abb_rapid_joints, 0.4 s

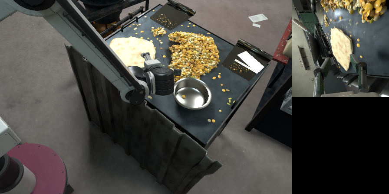R joints 37 63 153 58 93 -2, 694 -233 89, 46 71 -53, -29 -44 -85, 58. Torso joints 364. Camera 160 -665 825, 45 35 -82, 66 -75 5
MoveAbsJ [36.7,63.0,153.2,58.0,93.0,-2.1], vmax, fine, tool0;
g_MoveTo 58.0;
Set_torso [363.7];

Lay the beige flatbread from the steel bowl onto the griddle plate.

MoveAbsJ [37.4,60.2,151.6,58.1,93.7,-2.4], vmax, fine, tool0;
